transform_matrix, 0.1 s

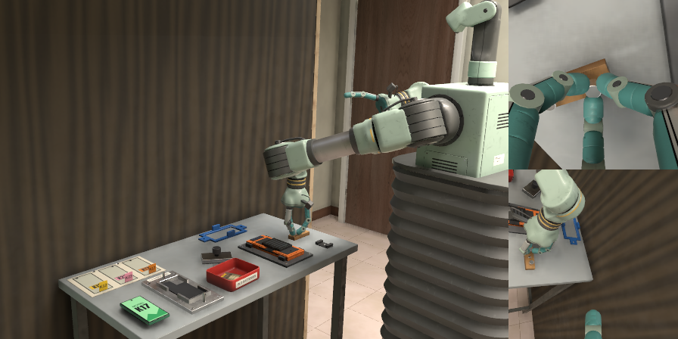R 470 -62 390, 41 85 -32, 91 -39 13, 142, tips 0 -82 147, 71 41 147, -71 41 147. L 523 155 29, 0 0 -100, -26 97 0, 9, tips 0 12 146, 10 -6 146, -12 -7 146. Camera -660 1285 648, 75 -61 -25, -63 -78 1
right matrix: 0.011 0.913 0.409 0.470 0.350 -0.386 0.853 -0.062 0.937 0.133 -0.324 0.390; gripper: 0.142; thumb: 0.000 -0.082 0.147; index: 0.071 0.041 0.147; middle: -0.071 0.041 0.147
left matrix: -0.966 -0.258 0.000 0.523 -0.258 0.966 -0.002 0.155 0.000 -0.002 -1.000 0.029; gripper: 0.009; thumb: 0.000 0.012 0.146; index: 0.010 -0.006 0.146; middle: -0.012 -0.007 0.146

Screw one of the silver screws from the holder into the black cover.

right matrix: 0.010 0.913 0.409 0.470 0.351 -0.386 0.853 -0.062 0.936 0.135 -0.324 0.390
left matrix: -0.966 -0.258 0.001 0.523 -0.258 0.966 -0.002 0.154 0.000 -0.002 -1.000 0.036; gripper: 0.000; thumb: 0.000 0.001 0.141; index: -0.003 0.003 0.138; middle: 0.001 0.000 0.138
